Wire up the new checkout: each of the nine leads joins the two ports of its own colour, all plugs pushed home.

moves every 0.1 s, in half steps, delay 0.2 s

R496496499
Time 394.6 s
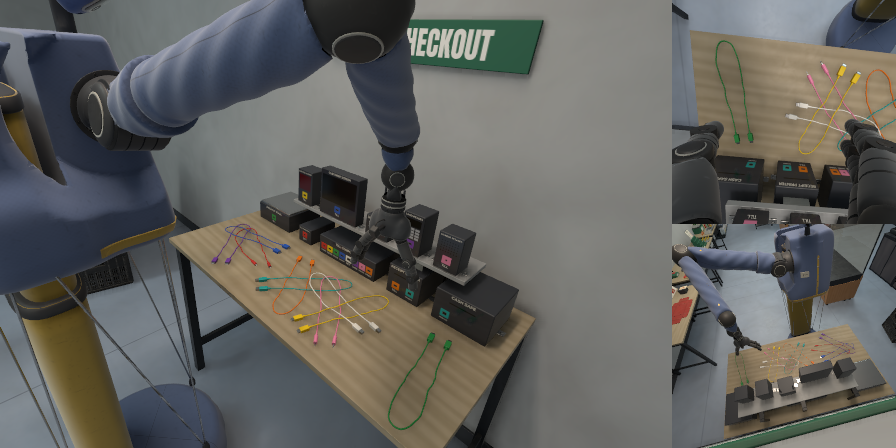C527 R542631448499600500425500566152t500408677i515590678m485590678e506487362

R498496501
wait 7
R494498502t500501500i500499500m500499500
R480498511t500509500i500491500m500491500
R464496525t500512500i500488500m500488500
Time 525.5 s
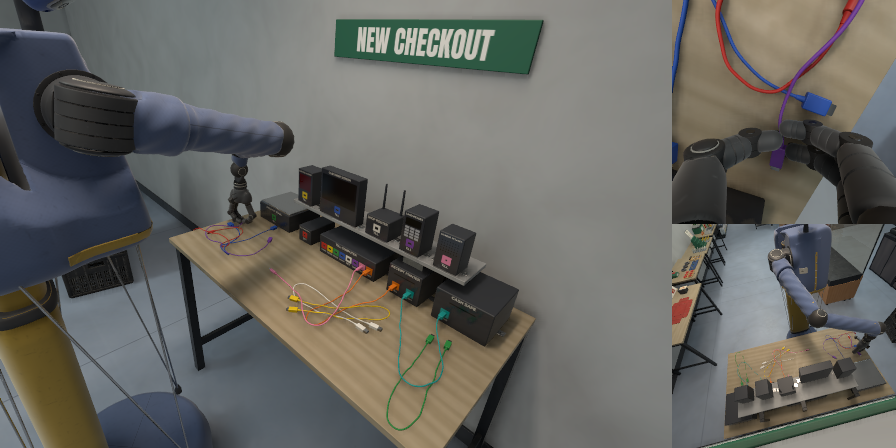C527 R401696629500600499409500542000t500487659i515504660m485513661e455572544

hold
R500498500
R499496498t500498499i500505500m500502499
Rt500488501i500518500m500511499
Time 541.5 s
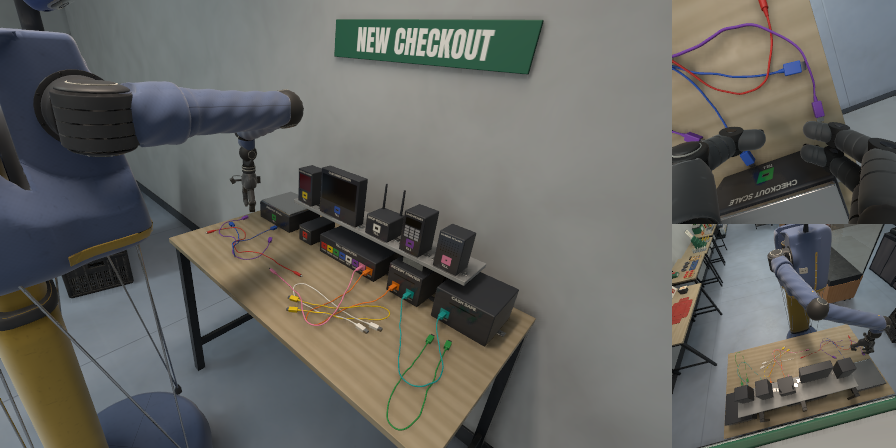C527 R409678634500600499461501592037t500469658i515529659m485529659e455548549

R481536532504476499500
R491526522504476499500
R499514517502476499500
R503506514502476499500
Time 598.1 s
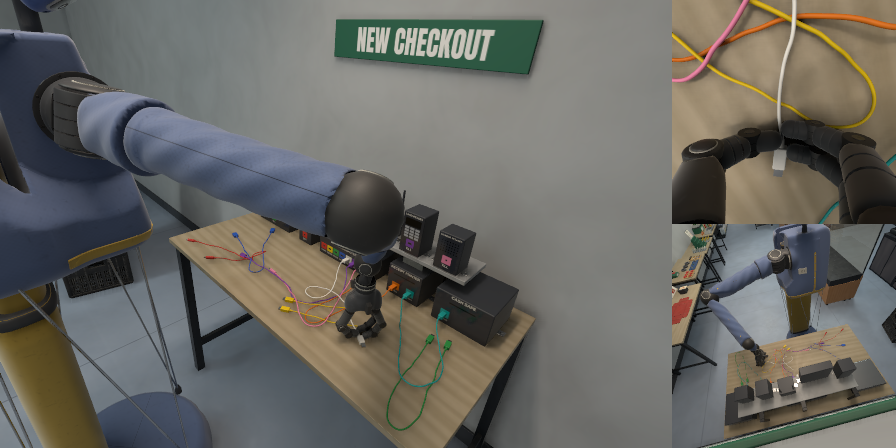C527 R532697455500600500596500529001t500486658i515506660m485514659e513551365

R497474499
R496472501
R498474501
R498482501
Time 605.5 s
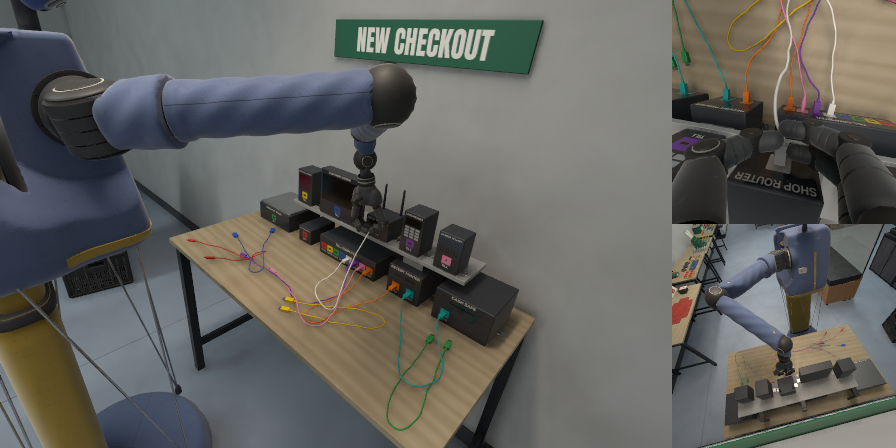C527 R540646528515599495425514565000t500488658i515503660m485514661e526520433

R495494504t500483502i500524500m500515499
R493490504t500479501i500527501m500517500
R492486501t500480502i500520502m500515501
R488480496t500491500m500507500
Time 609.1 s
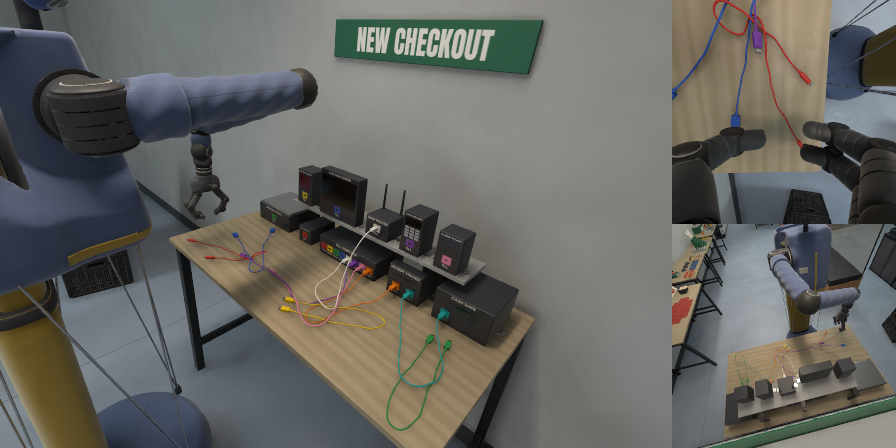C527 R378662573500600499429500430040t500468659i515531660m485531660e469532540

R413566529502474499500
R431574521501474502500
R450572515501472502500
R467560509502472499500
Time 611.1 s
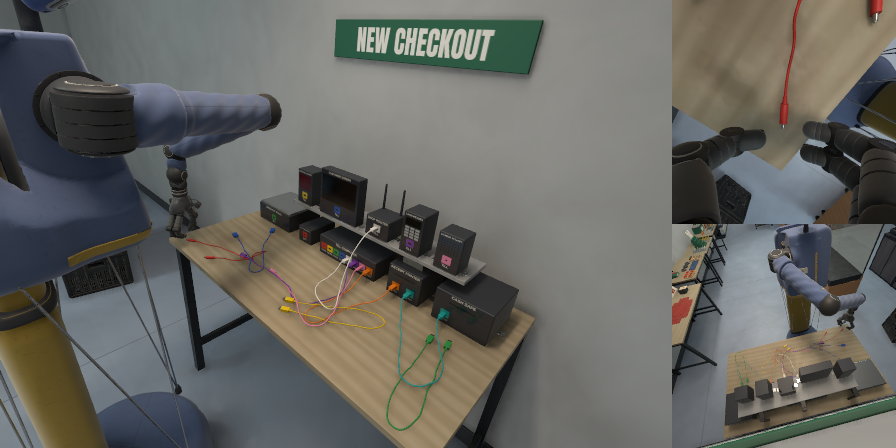C527 R353688581500600500480500402040t500468659i515531660m485531660e444552554

hold
R508500497t500510500i500492500m500492500
R519506494t500512500i500488500m500488500
R529510492t500501500i500499500m500499500
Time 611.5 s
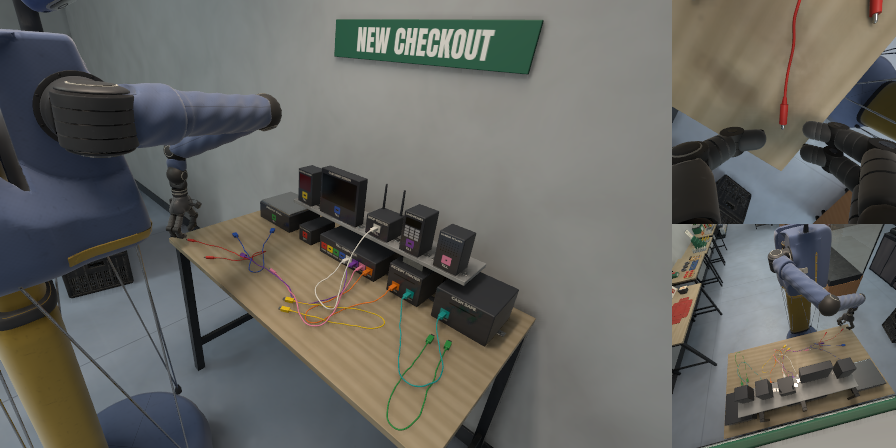C527 R353688581500600500480500402037t500469659i515529660m485530660e444552554

R534512493502500499500t500504497i500497498m500497498
R534510493t500498500i500497500m500496500
R531508492t500502500m500495500
R525512494t500503501m500496501
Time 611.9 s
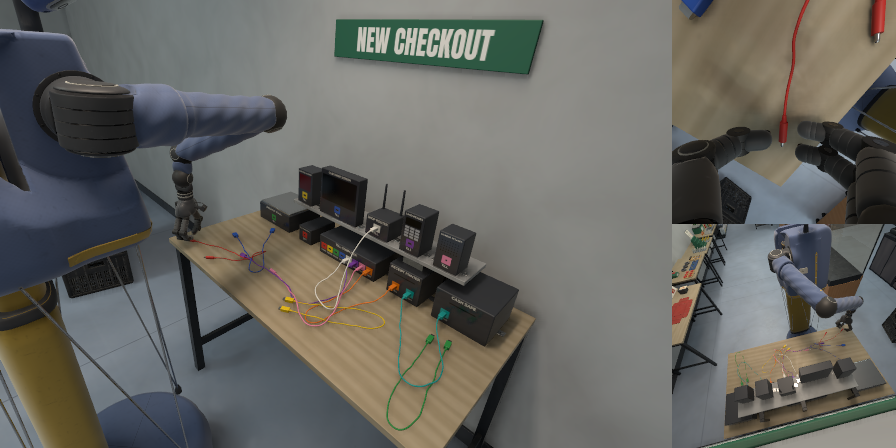C527 R360691580500600500480501402024t500476658i515523659m485523659e450553551

R511518496t500501500i500499500m500499500
R501520497t500509496i500493497m500493497
R497518499t500502500i500499500m500499500
R497512499t500503499i500497499m500497499
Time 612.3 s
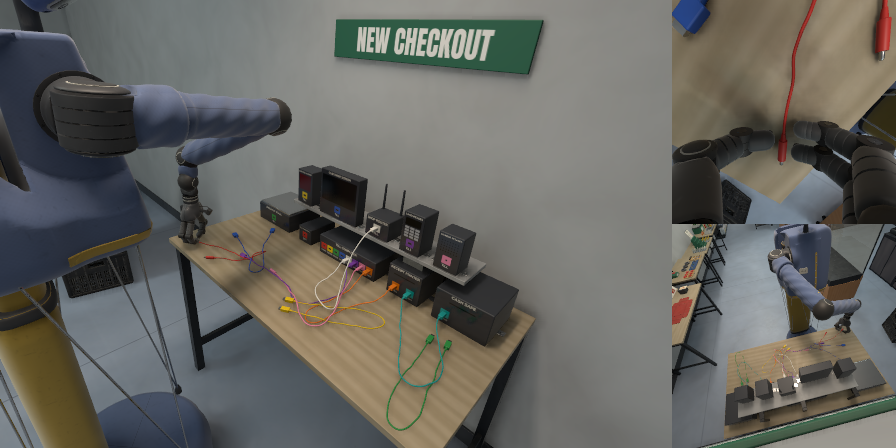C527 R364695579500600500480500402017t500479658i515519659m485519659e453555549

R498506501t500498502i500502501m500502501
R498502501i500501501m500502501
hold
R499500498i500501501
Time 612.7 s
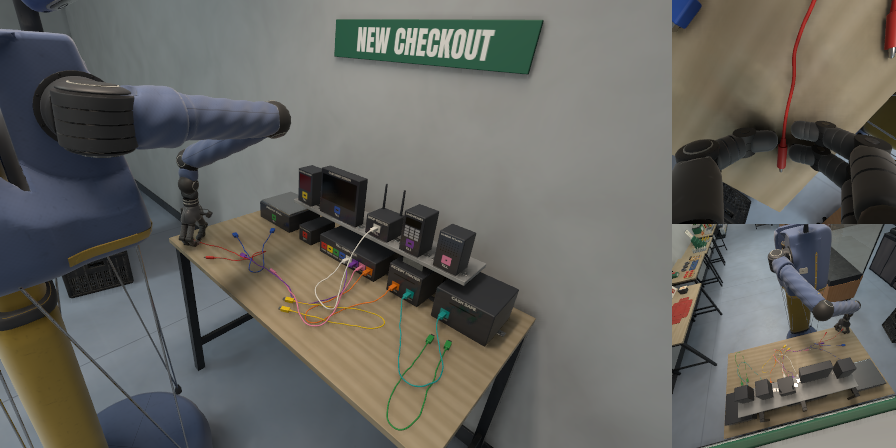C527 R364697579500600500480500402014t500481658i515518659m485517659e452557549

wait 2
R496498499t500505500i500496500m500496500
hold
R496500499t500505500i500495500m500496500
Rt500504500i500495500m500496500
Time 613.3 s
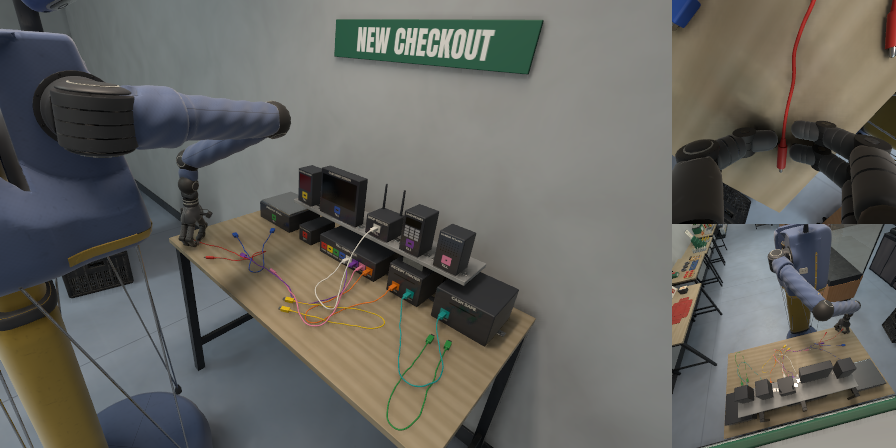C527 R364697579500600500480500402010t500483658i515516660m485516660e452557550

Rm500496501
Rt500503500i500496500m500496500
Rt500498500i500496500m500501500
Ri500495500
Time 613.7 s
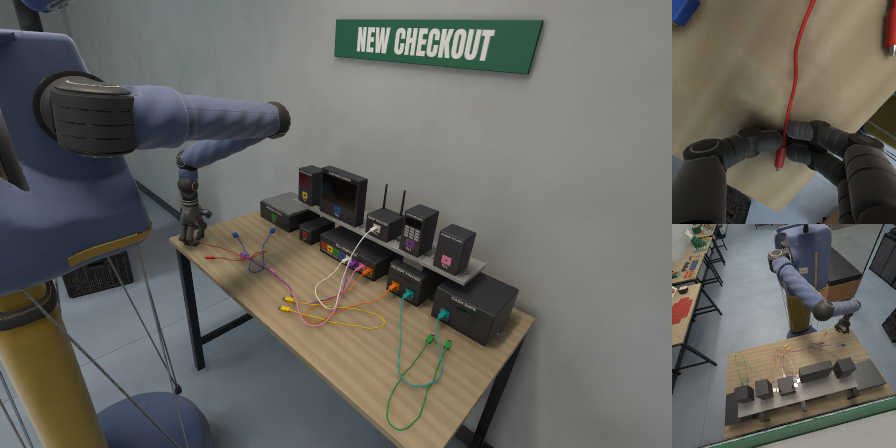C527 R363697579500600500480501402002t500487659i515511660m485512660e452557550

Ri500495500
Ri500495500
Ri500495500
Rt500502500i500500499m500499500
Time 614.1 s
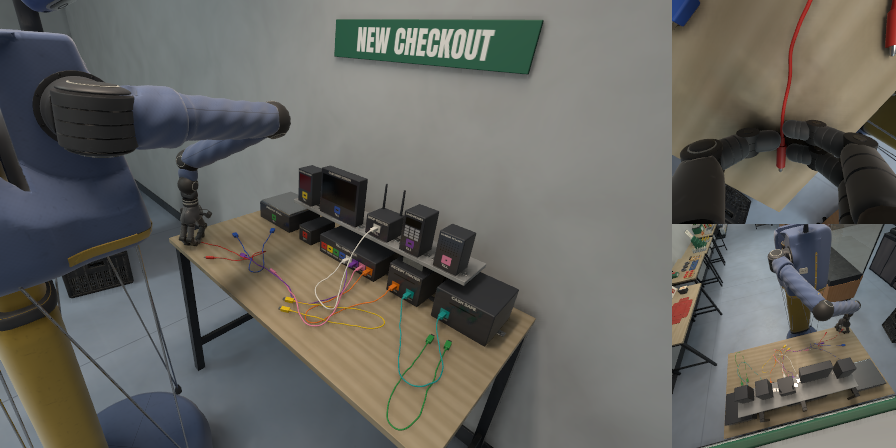C527 R363697579500600500480501402003t500484658i515506660m485513660e452557550

Rt500504499i500499499m500497500
R498498501m500497499
R497492499
R497488499t500503499
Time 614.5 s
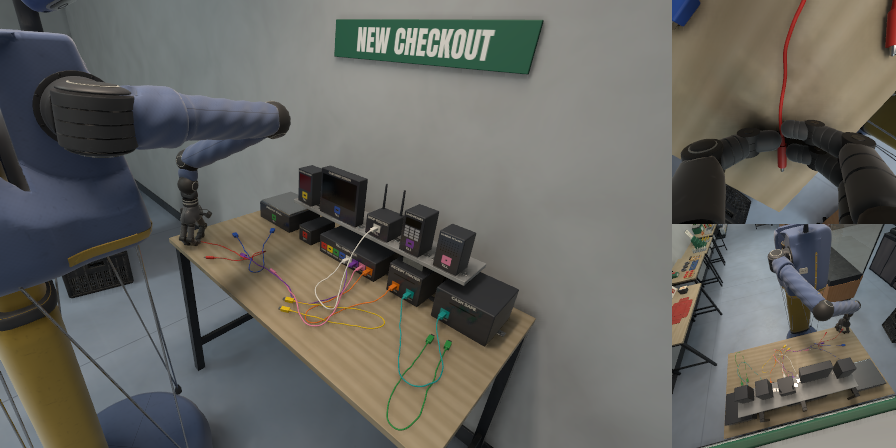C527 R363697579500600500480501402001t500486658i515506660m485513660e452557550

R497482499
R497476499i500498499
R497474499
R499474498m500497499
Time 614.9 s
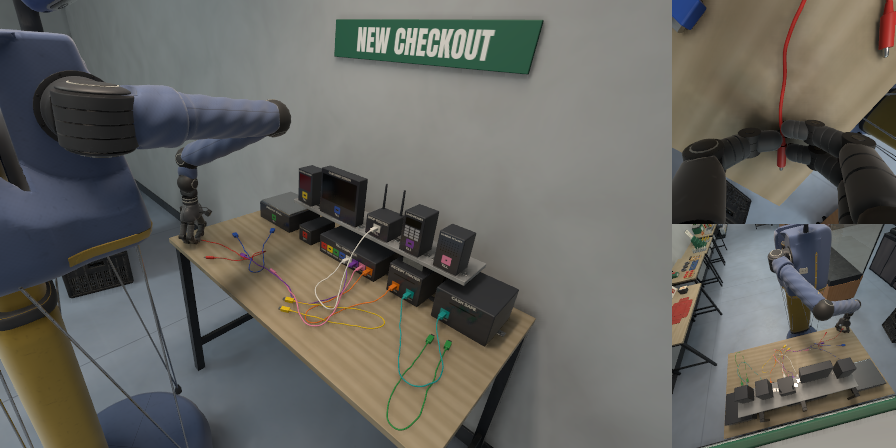C527 R363694579500600501480501402001t500486659i515506660m485513660e452555550

hold
R500492500
R498498501t500503498
hold
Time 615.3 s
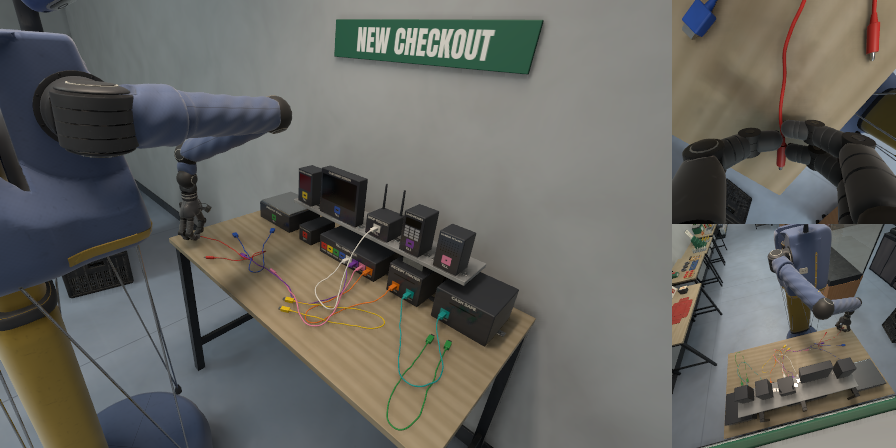C527 R363690579500600501480501402000t500486659i515506660m485512660e453552549

hold
hold
R505478490500488500500e508476497
R515456480498476501500e517450494
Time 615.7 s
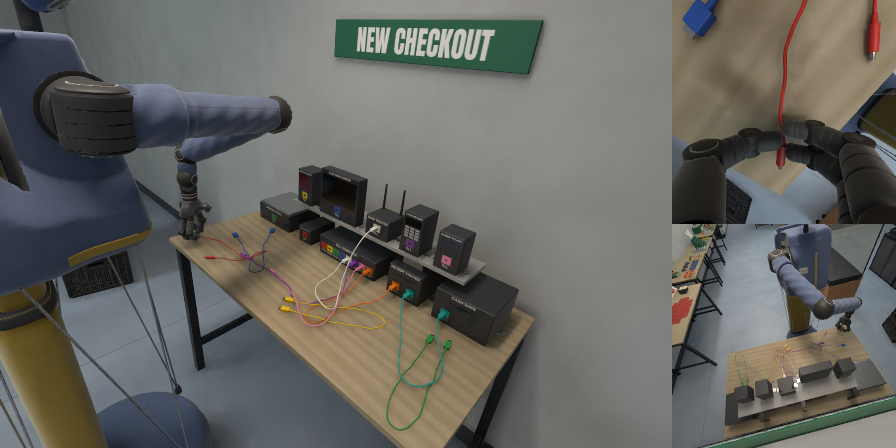C527 R363690579500600501480501402000t500487658i515506660m485512660e453552550

R522436472498468501500e530438488
R526424464500462500500
R534412457500458500500
R542404450497458499500
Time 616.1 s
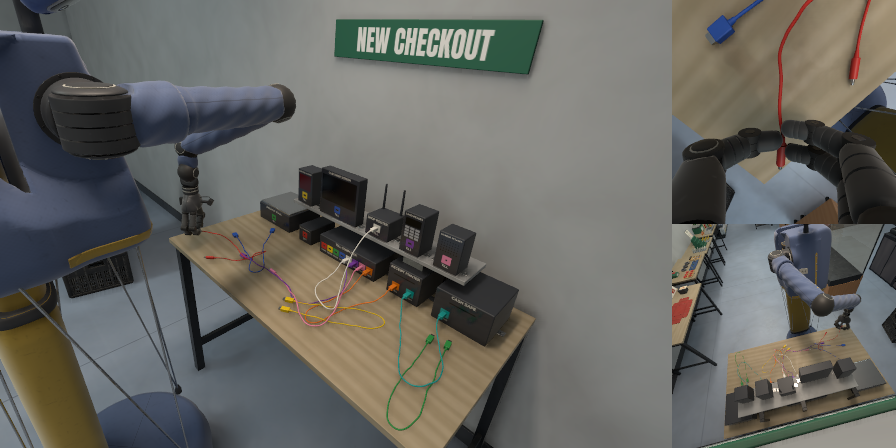C527 R368678573500600500503500400000t500487658i515506660m485512660e458540547

R545410439497458499500
R551420430497460499500e557420451
R557428424497458499500e563426443
R559440419498458501500e568436433
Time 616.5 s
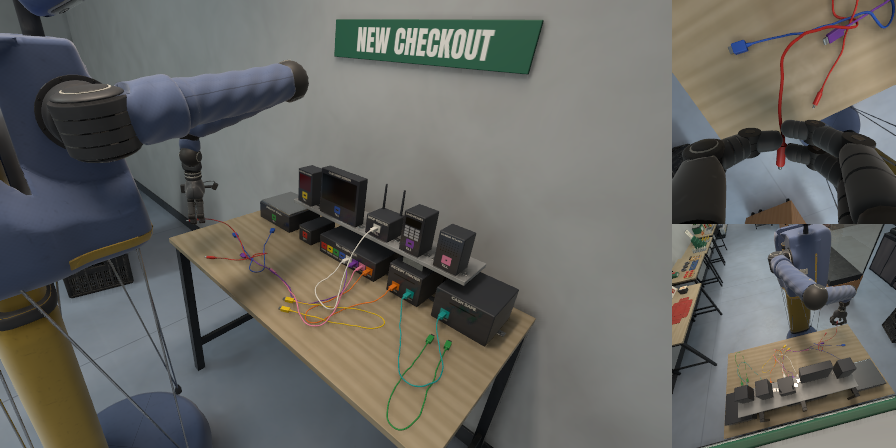C527 R379659561500600501533500406000t500487658i515506660m485512660e470521538

R564452413498458501500
R567456410497458499500
R568470408497460499500
R569482409497460499500e570476413
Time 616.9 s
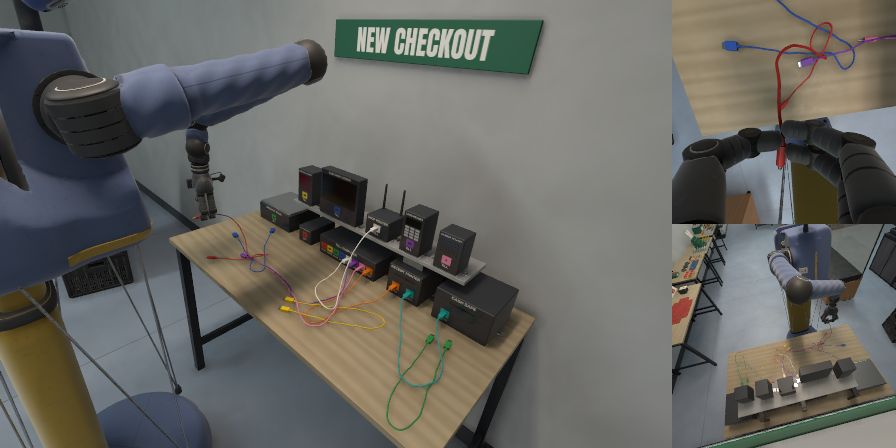C527 R393648543500600501561501421000t500487658i515506660m485512660e484508523

R571496409497458499500e571488409
R571508409497458499500e571504404
R571520411497460499500
R564528420497462499500e562516408
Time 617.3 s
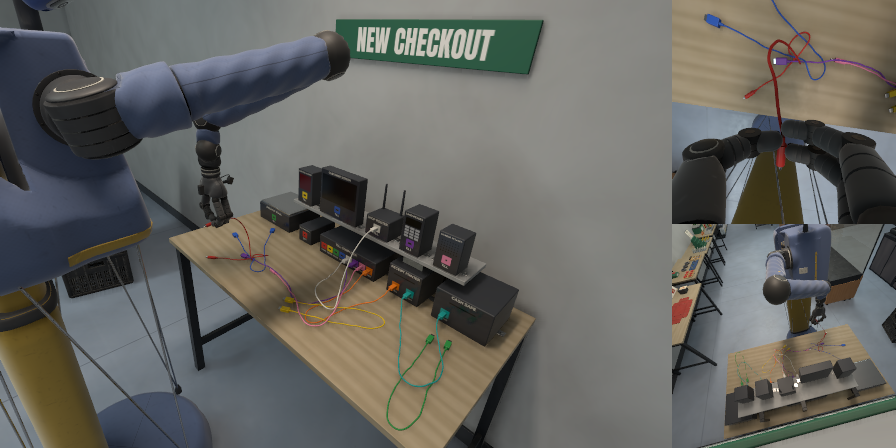C527 R409647523500600500583501443000t500487658i515506660m485512660e500506504

R525526449498472501500e498454482
R495516479498484501500e429384553
R494506494e391350577
R514498497499500498500e385352560
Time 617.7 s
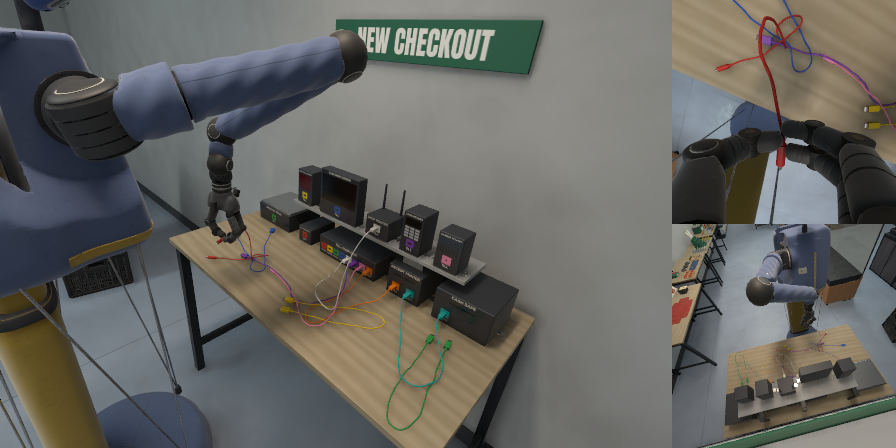C527 R417652511499600500593501462000t500487658i515506660m485512660e499496501

R524494496499500498500e428404524
R519498494500498500500
R513504489
R510504492500496500500e521512487
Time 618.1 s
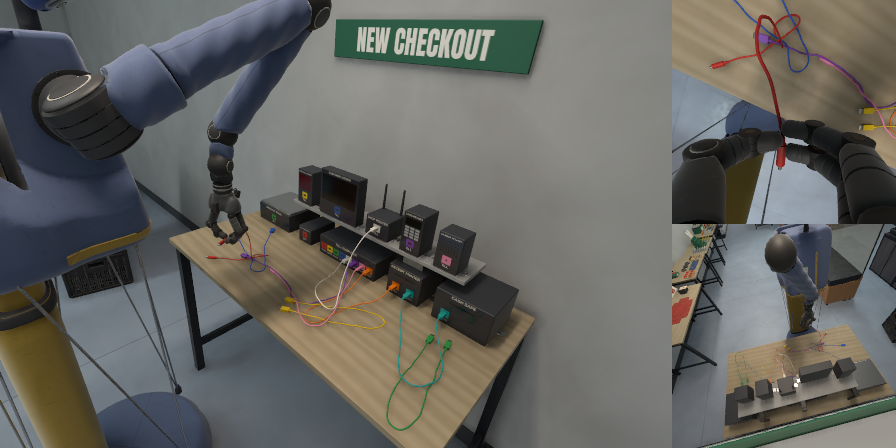C527 R420652510500600500593500463000t500487658i515506660m485512660e483477508

R503504495e520516489
R499502496499496498500e518516490
R500502494499496498500e522514484
R504502492500496500500
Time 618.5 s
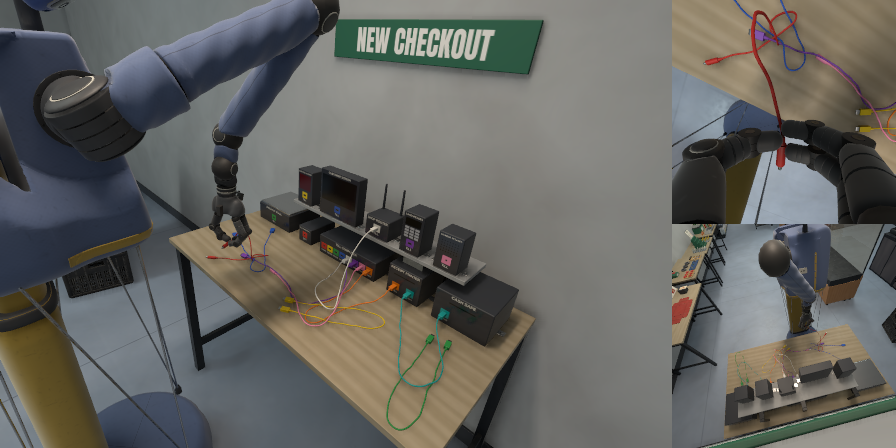C527 R423654508500600500594500466000t500487658i515506660m485512660e486479506

R506504492500496500500
R506504492500496500500e521514482
R504504494500496500500e523518480
R504504494500496500500e523516480
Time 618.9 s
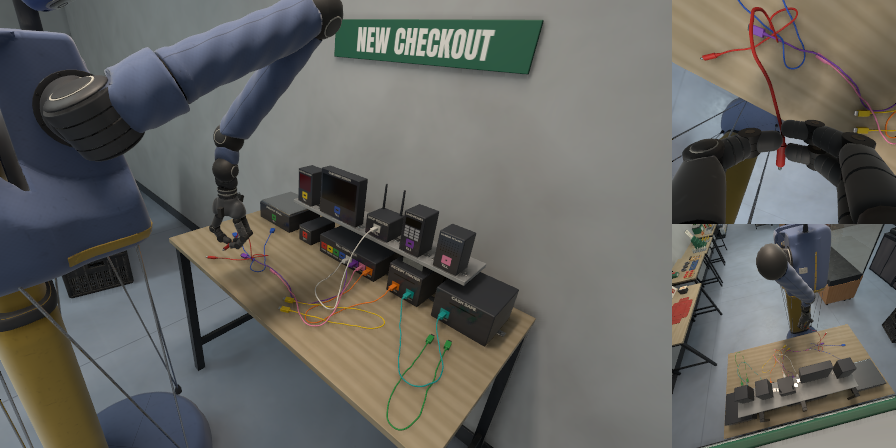C527 R424655507500600500595500469000t500487658i515506660m485512660e490482503

R504504492499496498500e521516482
R504502492499496498500
R504502492500496500500
R504502492500496500500e522514478
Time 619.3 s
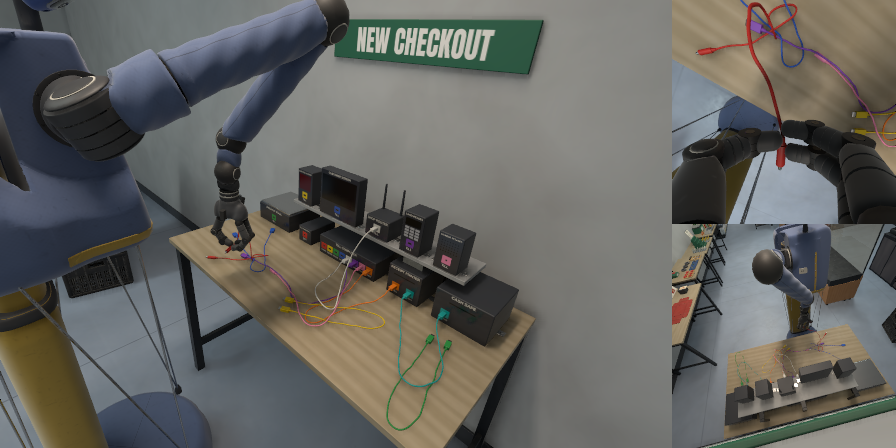C527 R426656505500600499596500472000t500487658i515506660m485512660e493485501

R510510486500492500500e535532467
R528532472500482500500e570570432
R547556459500470500500e596604396
R561574456502464499500e596620377
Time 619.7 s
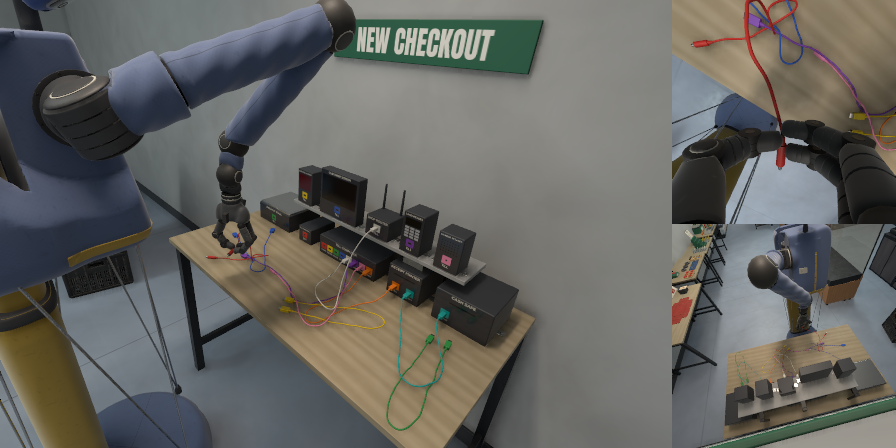C527 R429660502500600499598500479000t500487658i515506660m485512660e502492493

R564584464501460497500e580624380
R552584480499460498500e565630385
R539580496499460498500e550632392
R532570506501458497500e537624401
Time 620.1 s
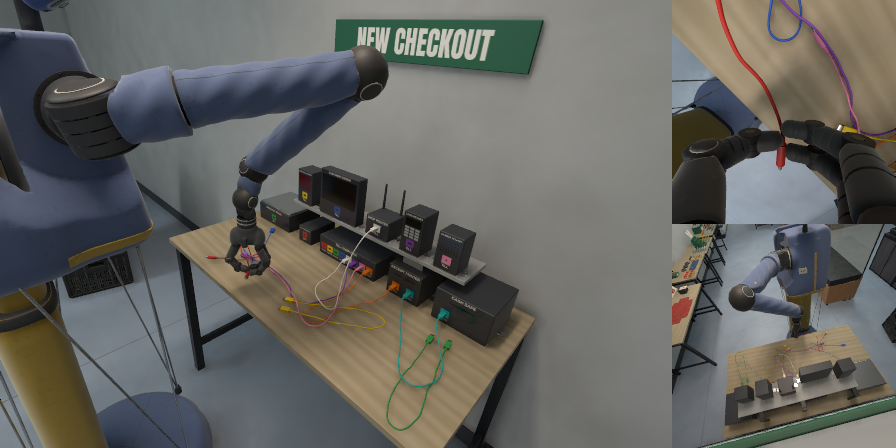C527 R443678495499600499600501508000t500487658i515506660m485512660e520519468

R523560511501460497500e523606423
R514546510502472499500e511580446
R504532505e506554460
R499518503e502538470
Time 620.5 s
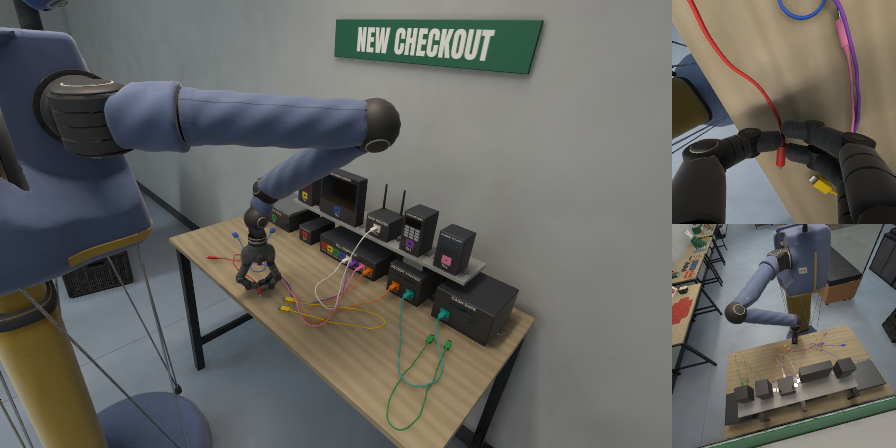C527 R448692496500600499594500535000t500487658i515506660m485512660e525542453

R496514501e502532474
R496514499e498534475
R498506501e499528473
Re502520480
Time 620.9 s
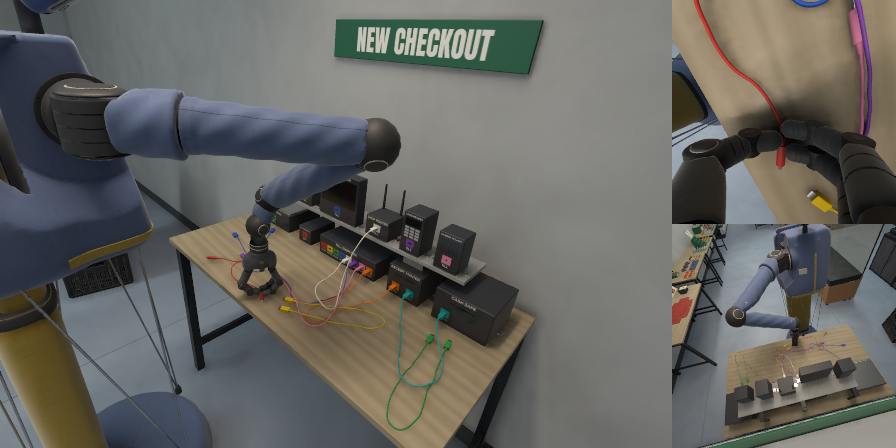C527 R448696496500600500593500535000t500487658i515506660m485512660e525549449

hold
R496496501
hold
hold
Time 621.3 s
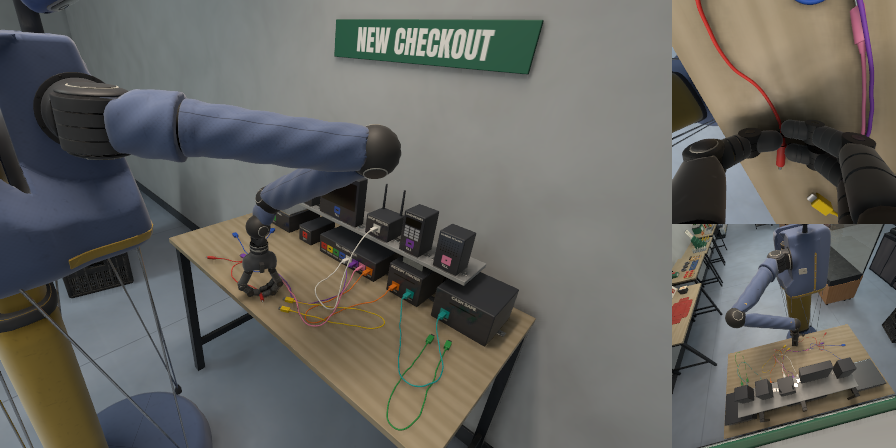C527 R448696496500600500593500535000t500487658i515506660m485512660e526551448

hold
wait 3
R496496501t500502499i500499499m500499499e499512484
R496494501t500495501i500508500m500505500e499518477
R497496499t500486502i500519501m500514501e498512482
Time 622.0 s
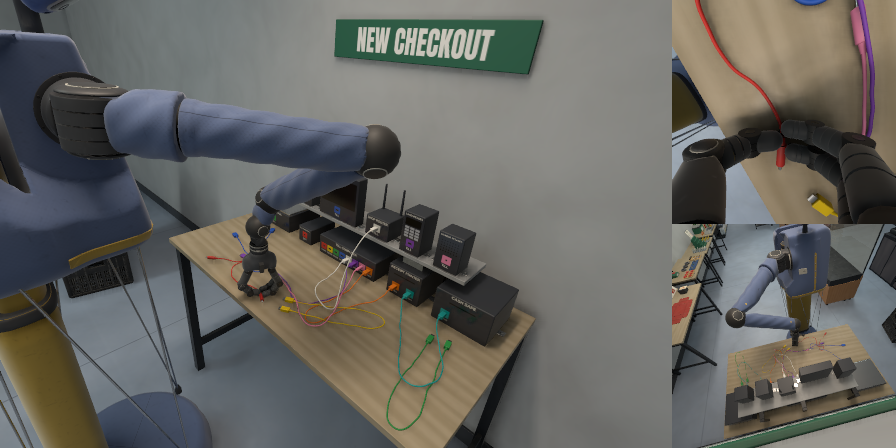C527 R448696497500600500593500536000t500487658i515506660m485512660e526552447

Rt500482501i500522500m500517500e500504487
R496490501i500518500m500514500e499506485
R496484501e499508479
R498474501e500496481
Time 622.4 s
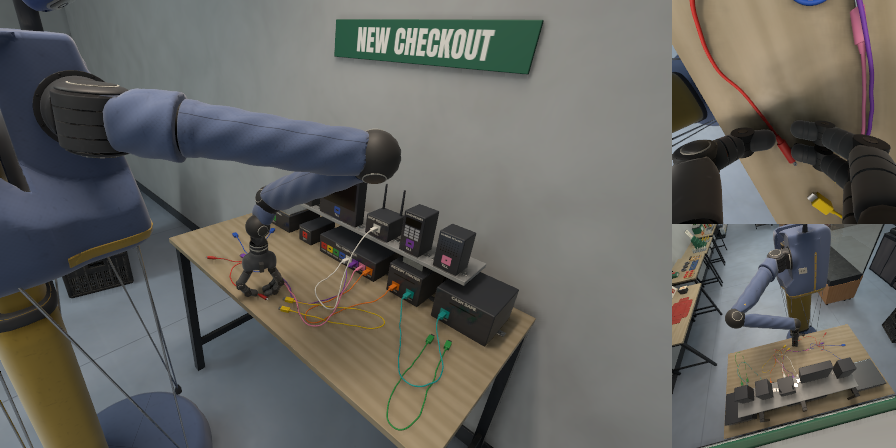C527 R448696496500600500594500535030t500472660i515524660m485526660e526553445

R497468499e502482487
R497460499t500500499e501476489
R498454501499500498500e502472493
R498458501
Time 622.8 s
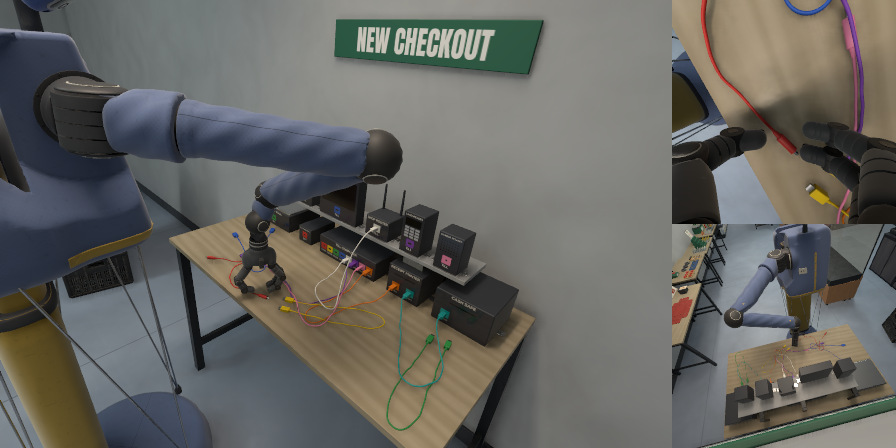C527 R448690496500600500593500535040t500468659i515530660m485531660e526550443

R496466501
R496484499
R498494501
hold
